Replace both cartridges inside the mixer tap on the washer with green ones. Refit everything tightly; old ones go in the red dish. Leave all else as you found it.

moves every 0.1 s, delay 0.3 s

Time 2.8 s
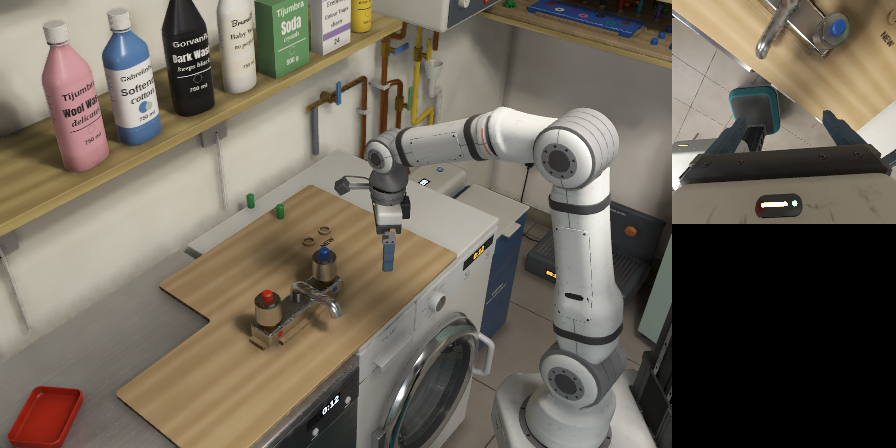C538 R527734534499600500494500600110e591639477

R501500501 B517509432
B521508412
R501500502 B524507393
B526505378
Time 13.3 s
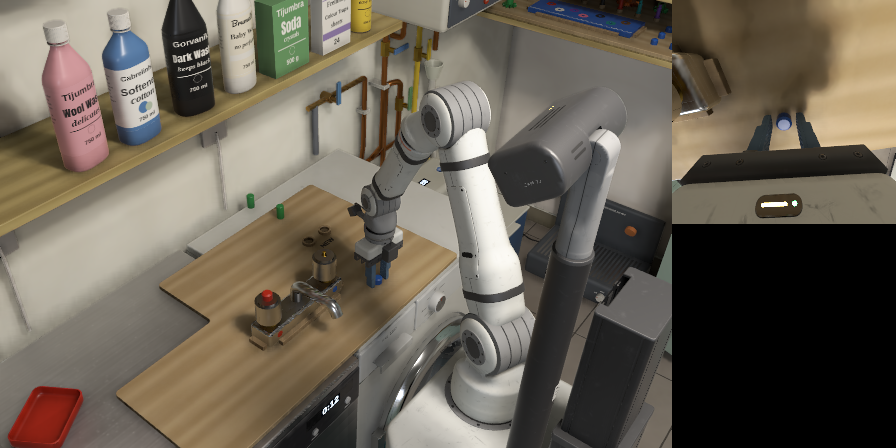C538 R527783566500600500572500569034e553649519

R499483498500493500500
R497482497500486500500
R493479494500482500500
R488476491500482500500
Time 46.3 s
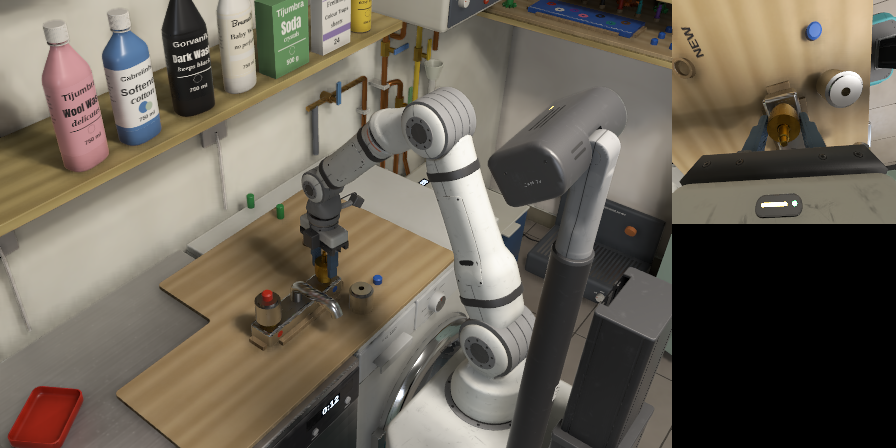C538 R496768558500600500565500424042e545647509

R500500500500496500490
R500500500500477500500
R500500500500456500500
R500500500500444500500
R500500500500442500500
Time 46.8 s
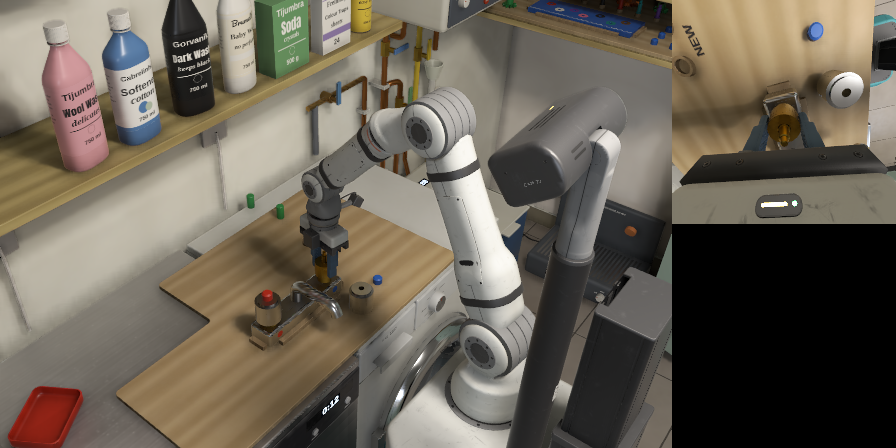C538 R496768558500600500568500427041e545647509

R500500500499441500500
R500500500499441500500
R500500500499441500500
R500500500499441500500
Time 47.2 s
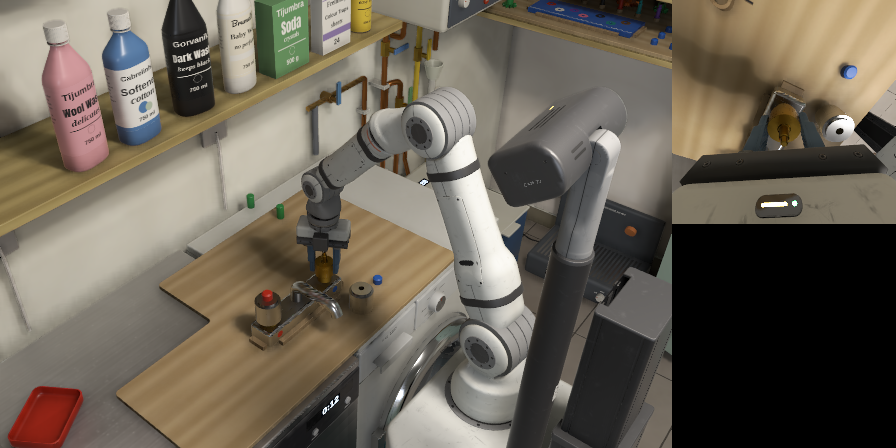C538 R496768558500600500600500494041e545647508

R500500500499441500500
R500500500499441500500
R500500500499441500500
R501500500499441500500
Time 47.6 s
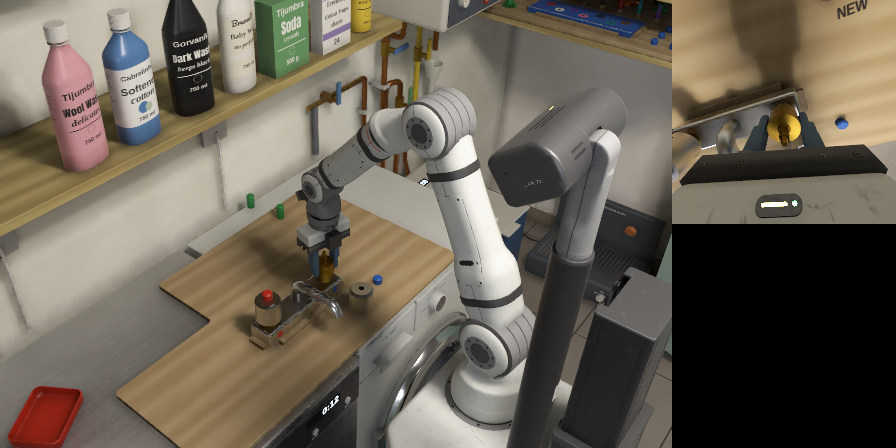C538 R496767558500600501572500569041e545647508

R501500500499441499500
R501500500499441499500
R501500500499441499500
R501500500499441499500
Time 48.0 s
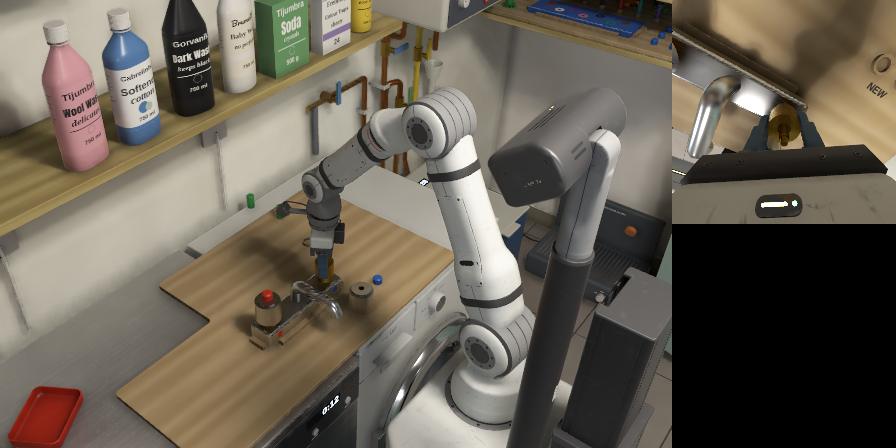C538 R496767558499600501498499600041e545647508

R501500500499441499500
R501500500499441499500
R501500500499441499500
R501500500499441499500
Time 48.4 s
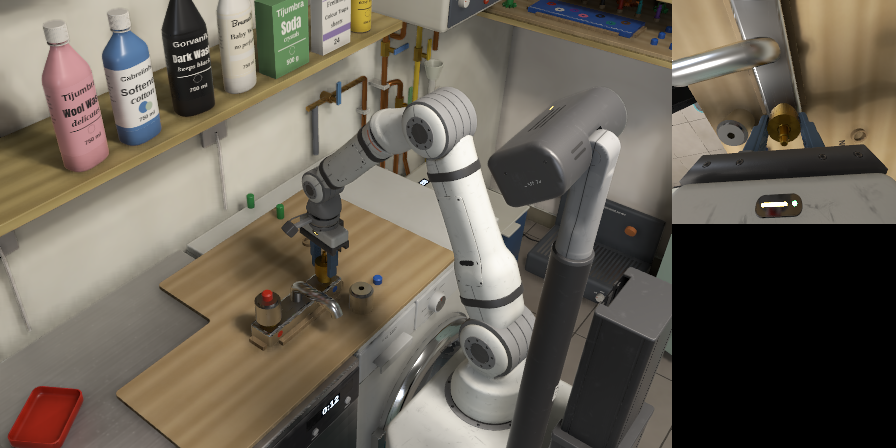C538 R496767558499600501426499567041e545647508

R501500500499441499500
R501499500499444499500
R500498500500463499500
R500496500
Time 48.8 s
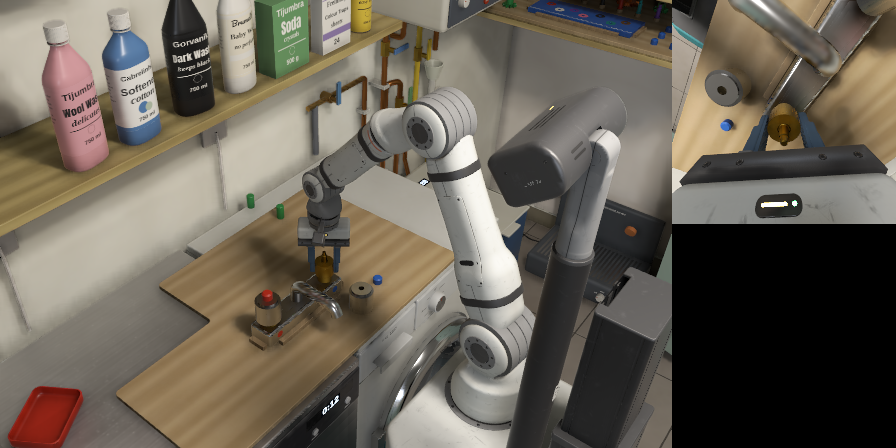C538 R496767557499600500400499491041e545647508

hold
hold
hold
R500494500
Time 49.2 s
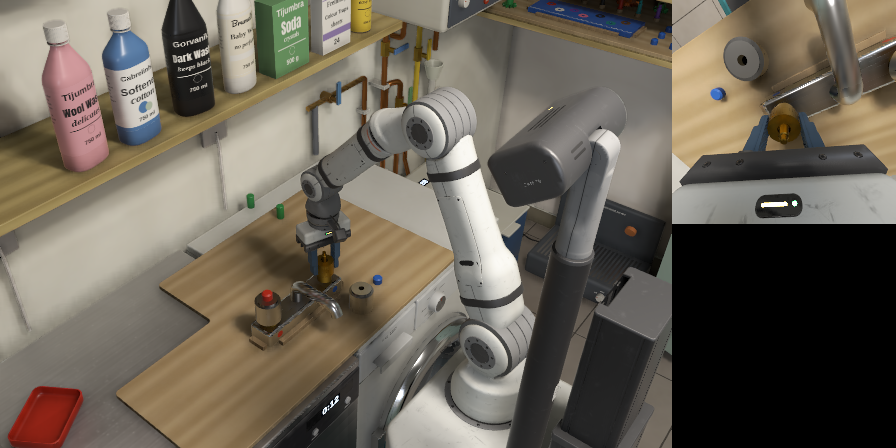C538 R496767557500600500413501450041e545647508

R500488500
R500479500
R500472500
R500467500
R501466500500503500500
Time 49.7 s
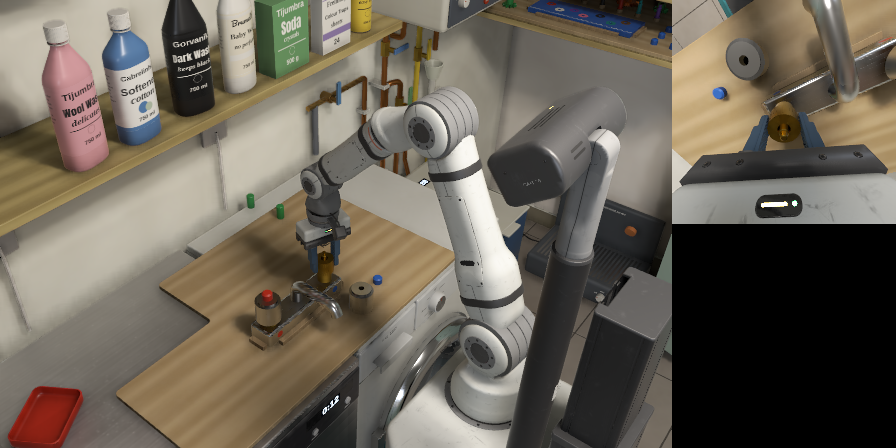C538 R496764558500600500413501451041e546646507

R501472504500520500500
R503482509500538500500
R508495517500549500500
R513504522500552500500
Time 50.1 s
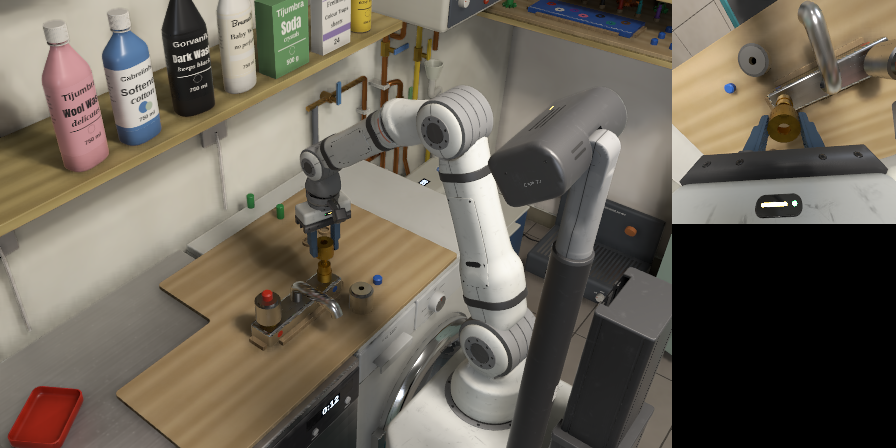C538 R496752558500600500412500452041e551643502

R516512524500552500500
R517518522500552499500
R518522518500551499500
R519524516501551499500
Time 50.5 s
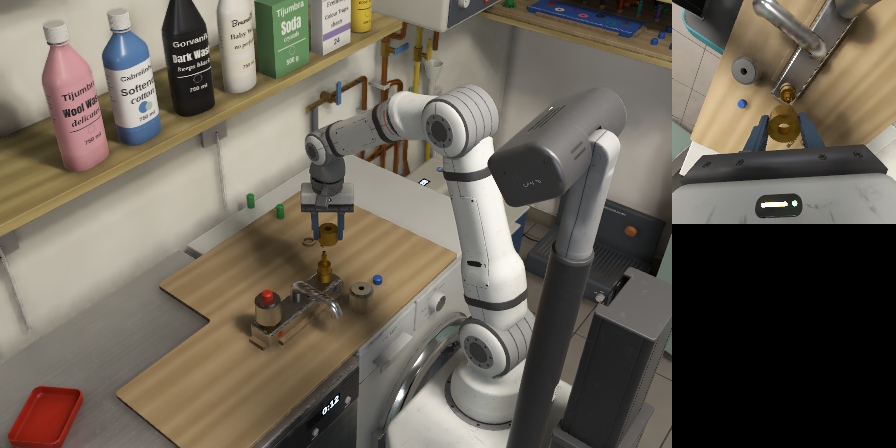C538 R499749563500600500401500510041e552643504

R519524513501552500500
R518526511501552500500
R517527508500552500500
R516528507500551499500
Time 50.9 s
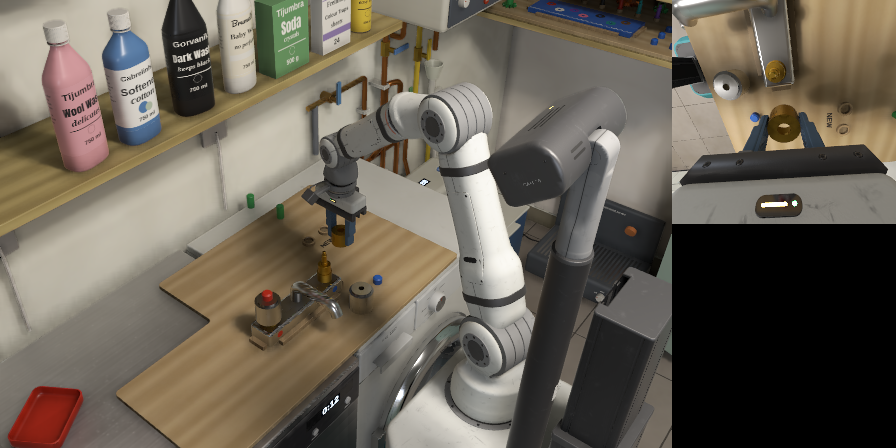C538 R506757572500600499432501574041e552645510

R513528505500551499500
R510527503501552499500
R506523502501552500500
R504518500500548500500
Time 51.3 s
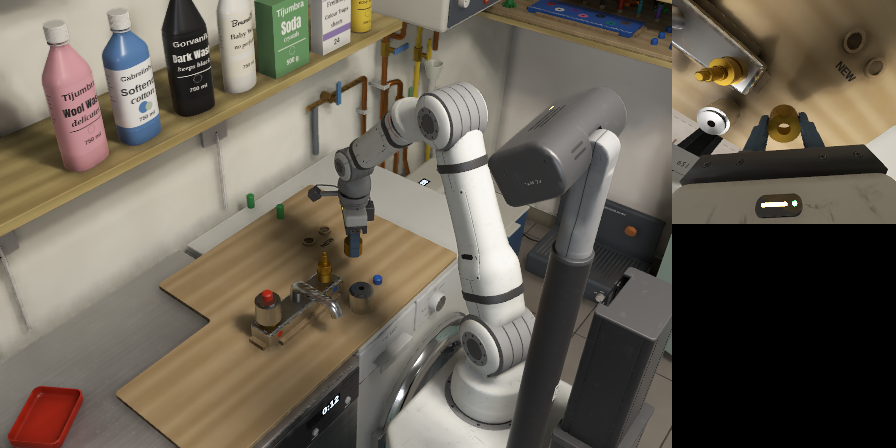C538 R513768575500600499498501600041e551648517

R502514500500532500500
R501511500
R500507500
R500504500500500500513
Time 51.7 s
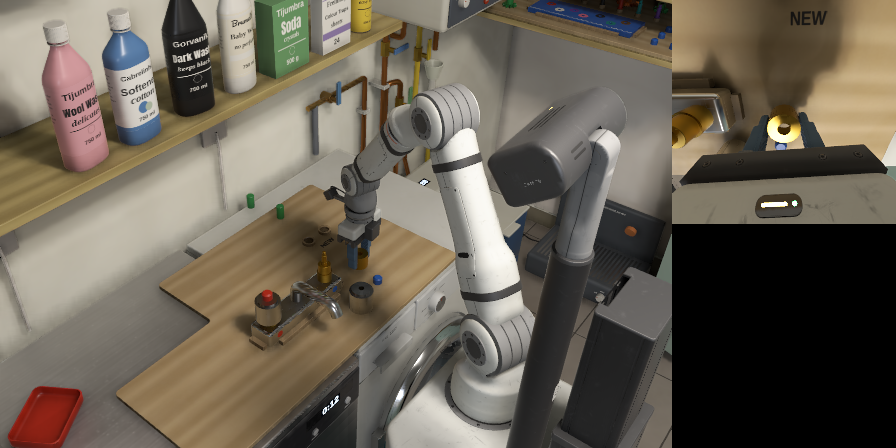C538 R516778577500600500564500577041e549651522

hold
R500501500
hold
hold
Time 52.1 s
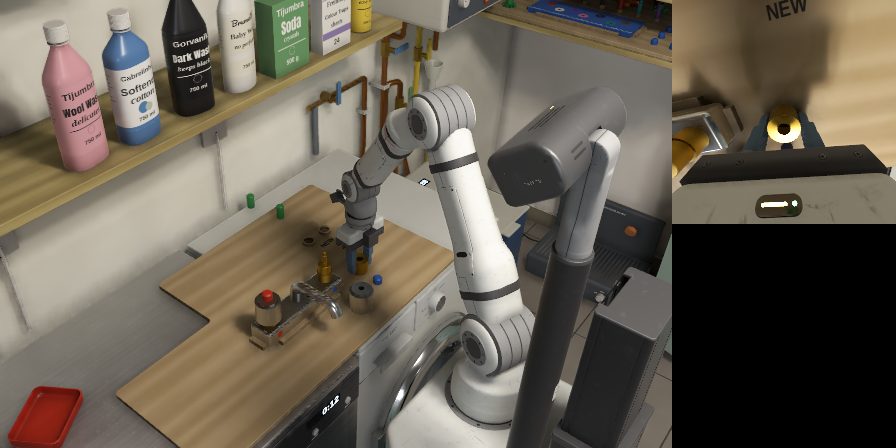C538 R516782577500600500573500569041e548653524

hold
R500494500
R500488500
R500480500
R500475499500500500489
